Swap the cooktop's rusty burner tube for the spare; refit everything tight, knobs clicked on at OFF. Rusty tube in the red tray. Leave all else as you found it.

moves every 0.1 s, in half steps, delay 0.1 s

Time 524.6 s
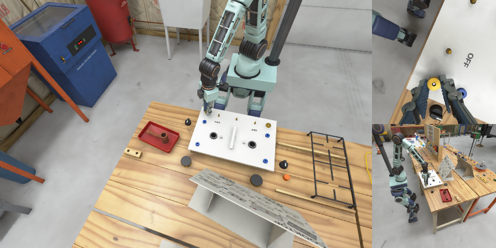C556 R517692400499600500539500408024e558557444

R504504498
R504504496
R505506494
hold
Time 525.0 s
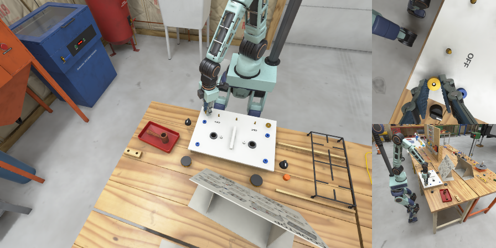C556 R517692400499600500539501408024e558557444

R501504494
hold
R498504496
R498504498
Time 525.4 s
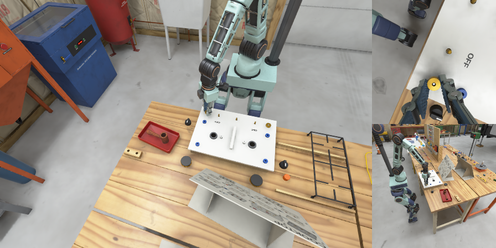C556 R517692400500600501539501408024e558557443

R498504500
R498504502
hold
R498504504
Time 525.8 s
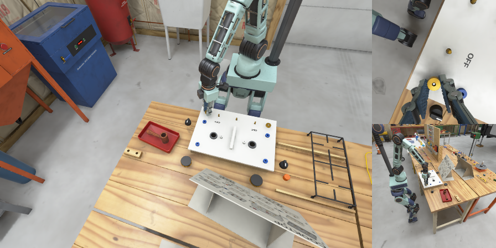C556 R517692400500600500539500408024e558557443

R498504502
R496504504
hold
R495504508
R493504507
R493504509
R500500500500500500500
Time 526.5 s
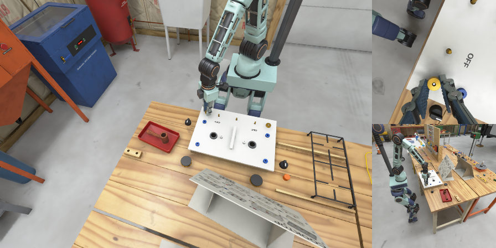C556 R517692400500600499539499408024e558557444

hold
hold
hold
hold
